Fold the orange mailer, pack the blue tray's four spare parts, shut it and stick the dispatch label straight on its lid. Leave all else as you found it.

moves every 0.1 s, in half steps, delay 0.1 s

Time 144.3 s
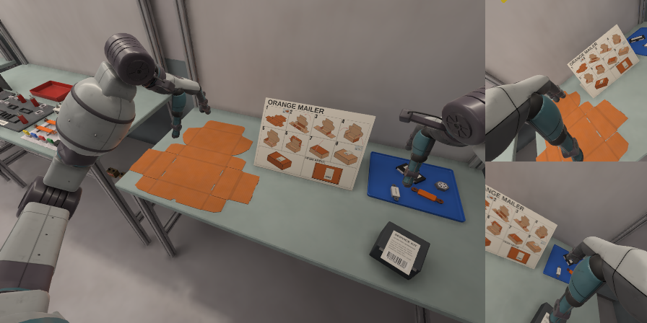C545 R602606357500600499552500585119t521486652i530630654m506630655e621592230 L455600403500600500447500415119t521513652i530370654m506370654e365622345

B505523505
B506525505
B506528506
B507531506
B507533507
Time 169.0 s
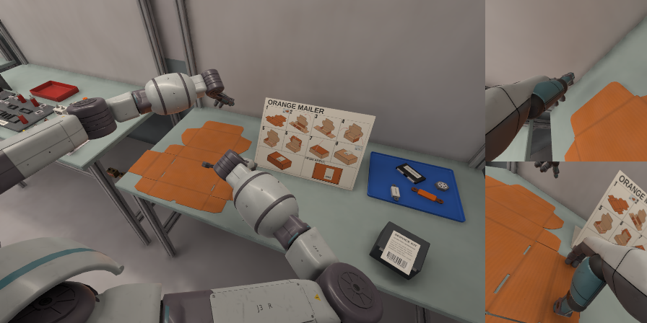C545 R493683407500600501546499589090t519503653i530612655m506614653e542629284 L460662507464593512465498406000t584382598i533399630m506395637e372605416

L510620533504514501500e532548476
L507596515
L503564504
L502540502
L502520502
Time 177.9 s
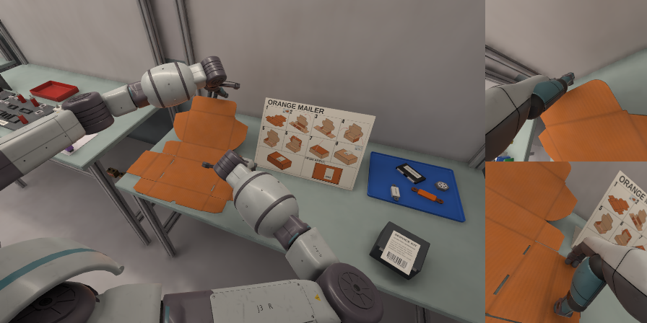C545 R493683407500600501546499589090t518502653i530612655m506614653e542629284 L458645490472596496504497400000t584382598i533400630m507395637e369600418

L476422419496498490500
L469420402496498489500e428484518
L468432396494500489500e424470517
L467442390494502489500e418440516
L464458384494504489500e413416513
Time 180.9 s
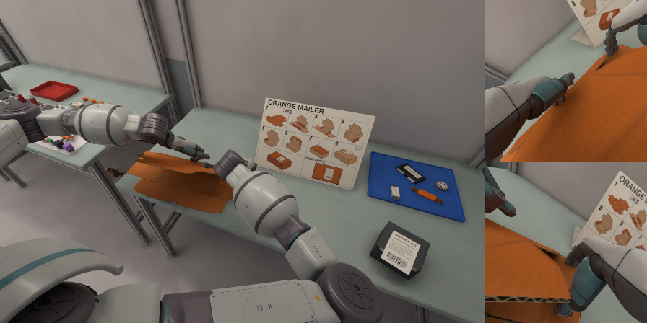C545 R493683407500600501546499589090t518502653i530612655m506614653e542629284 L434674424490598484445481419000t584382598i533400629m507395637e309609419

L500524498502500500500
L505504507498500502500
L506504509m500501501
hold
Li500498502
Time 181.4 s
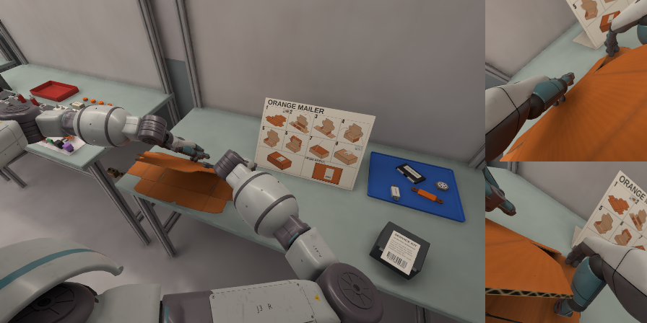C545 R493683407500600501546499589090t518503653i530612655m506614653e542629284 L434674424491599486445483418000t584382598i533400630m507395638e308609419

Li500497502
hold
L502492500495500505500
L495438481480500514500i499496502
L490390465471500519500i499498500e525432516
L495378468476500516500i500501499
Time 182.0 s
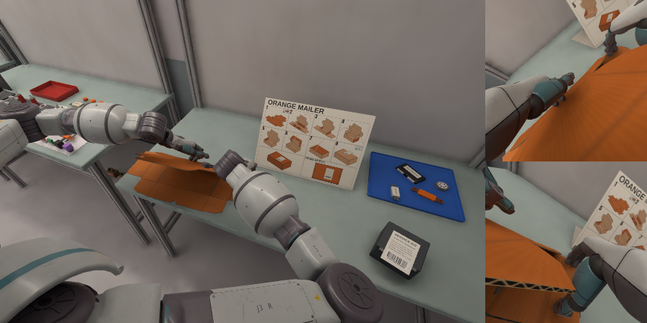C545 R493683407500600501546499589090t518502653i530612655m506614653e542629284 L433670422487597481445477420000t584382598i533397632m507395638e309607419

L500390488i501503498
L507384515500500500500e509442507
L513372538509502494500i500502499e501434504
L514372558514508489500e496438501
L512378569520516486500e483446497
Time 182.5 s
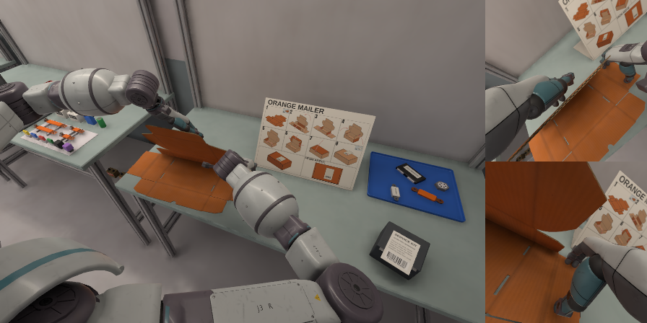C545 R493683407500600501546499589090t518502653i530612655m506614653e542629284 L432637420483595475446470421000t584382598i533399630m507395638e312590422

L498382573523526482500e458460491
L485390564523532480500e443470485
L475422541517532483500e440490484
L468458512510534488500e434502481
L452492478505546491500e418520473
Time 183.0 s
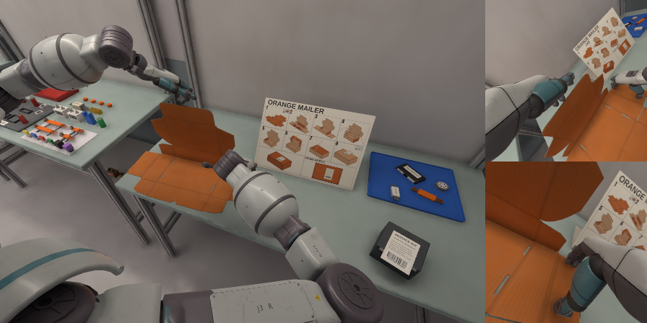C545 R493683407500600501546499589090t518502653i530612655m506614653e542629284 L430607435495600496426494433000t584382598i533400629m507395638e302580419

L435508452501556494500e407524465
L427518443499560496500
L439518450500554498500
L467514473498532498500
hold
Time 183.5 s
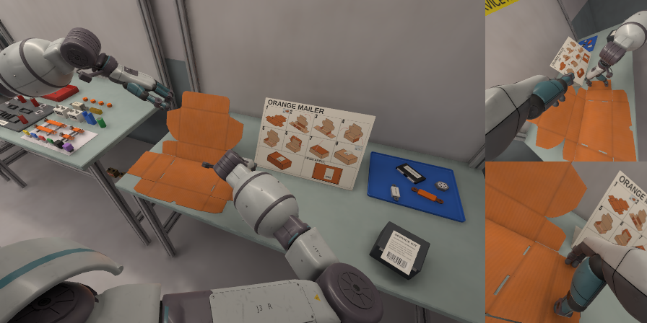C545 R493683407500600501546499589090t518503653i530612655m506614653e542629284 L414607424500600502404501473000t584382598i533400629m507395638e280586411

hold
R503548495
hold
hold
L503506506
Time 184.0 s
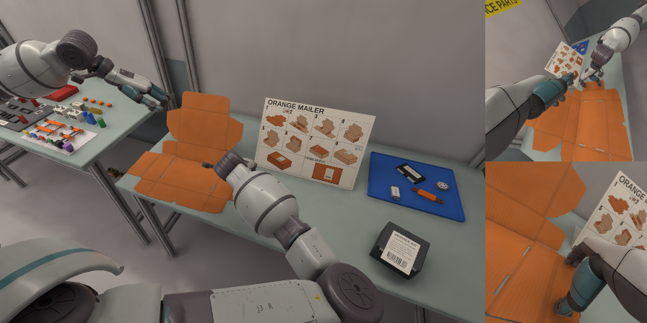C545 R493683407500600501546499589090t518502653i530612655m506614653e542629284 L413607423501600500403501478000t584382598i533400629m507395638e279586410

hold
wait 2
Lt504505504i500498505m500499500
Lt514532522i499491517m500495505
Lt503570544i498476521m500491509
Lt464599550i497476516m499484513
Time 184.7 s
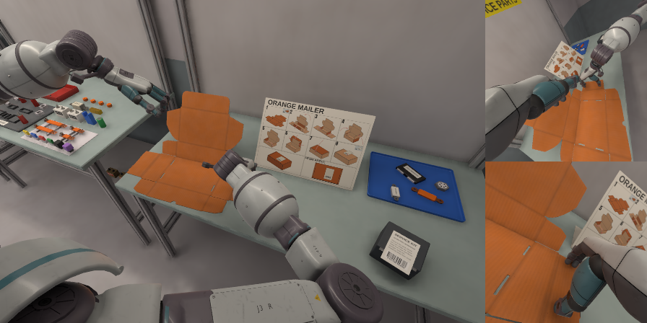C545 R493683407500600501546499589090t518502653i530612655m506614653e542629284 L413607422500600500403500478000t594402613i532391643m507392641e279587410

Lt428597531i498482505m499485510
Li499497501
Lt471529497i500501500m500493502
Lt488510497m500495501
hold
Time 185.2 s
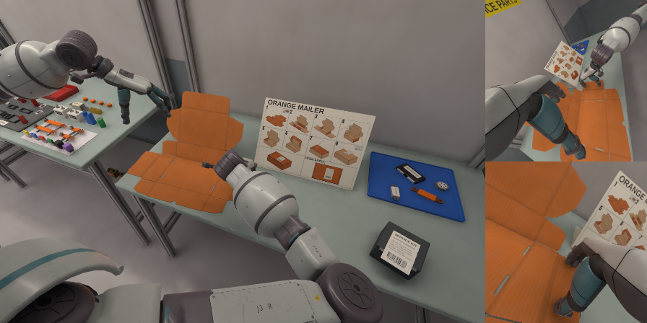C545 R493683407500600501546499589090t518502653i530612655m506614653e542629284 L413607422501600500403501478119t527511653i530371654m506372654e279587410

hold
hold
R501524496t503504501i500498500m500496501 L523536551505510503500t499497501i500508501m500504500
R501500496t503515501i500491500m500492501 L541566595509520507500t500494501i500511501m500507500e546524522
R504476499t503526499i500482500m500486500 L550586617510524509500t500491501i500512501m500510500e562530528
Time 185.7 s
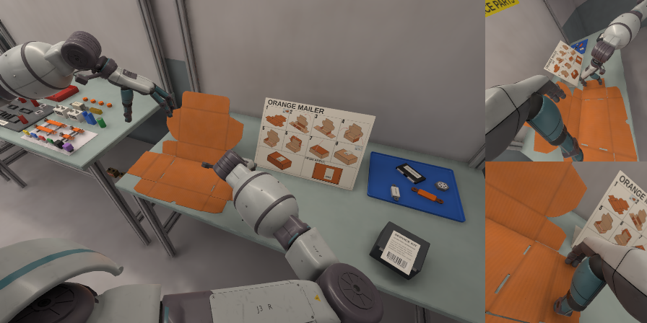C545 R493683406500600500546500589088t520505653i530612655m506615654e542629284 L415611428499600502402500482117t521512652i530376654m506373654e280588411

R500454498498496502500t503534496i500477499m500484499 L548580616511524506500t500490500i500510500m500510500e568528527
R473444486508478501500t502531494i500478497m500484498 L543578608511524506500t500490500i500510500m500511500e569532525
R456458479514468500500t499490501i500502500m500501501 L533560588511520504500t500490500i500511500m500511500e560524520
R471484485510478500500t498483503i500506501m500502501 L520534545t500490500i500506500m500511500
Rt499488503i500503501m500500501 L507512515t500489500i500506500m500510500
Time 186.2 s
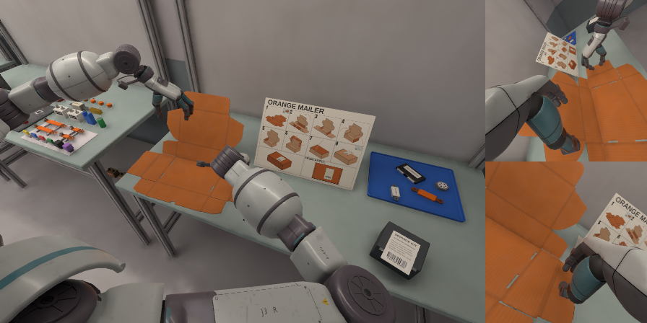C545 R488673404500600505532495595042t522532652i530590654m506598654e544625281 L426630455495599510400495502083t522496653i530394654m506390654e297595418

Rt500501500i500496500m500493500 L500500502504500499500t500495500i500504500m500505500
Rt500503500m500490500 Lt500496500m500504500
Rt501512498i500494499m500498499 Lt500499500m500501500
R500500500t500499500i500501500m499500500 L500500500t500492500i500506500m500503500
R498500500500498500500t500498501i500501501m500498501 L503502504t500498500i500501500m500501500
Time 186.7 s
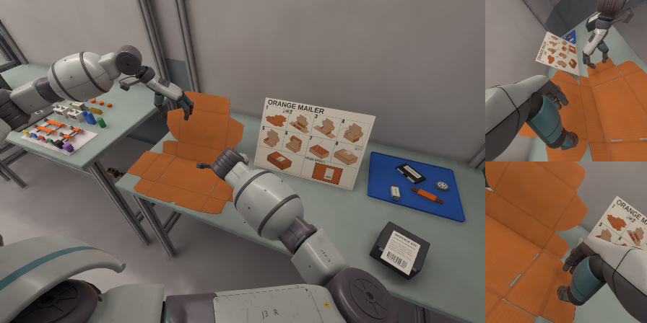C545 R487673404499600506531495595036t522532652i530586654m506592654e544625279 L426630456495599512400495502069t522487653i530399654m506398654e298595418

R491498497502494500500t500502500i500498500m500498500 L506510511500504502500i500499500
R480494491506486499500t500498500i500501500m500500501 L513524530502506502500
R460480480514468500500t500498500i500501500m500498500 L526546567502508502500
R442468471522454498500 L534562592504508501500
R433462467526446500500 L533566588e561522512
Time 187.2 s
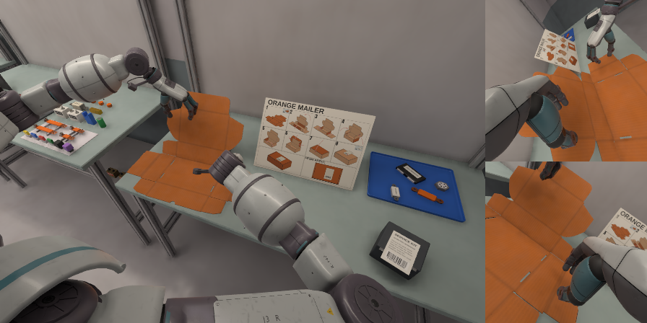C545 R481669402499599512515488598040t522528653i530588654m506590655e545624276 L430636465495599513400494506066t522485653i530399654m506399654e303598419

R429464464527444502500 L524560569
R420468459529446503500 L517550552
R407478455531448505500 L510542535
R391496454534456508500e496510464 L505524519
R380512454535464512500e488536476
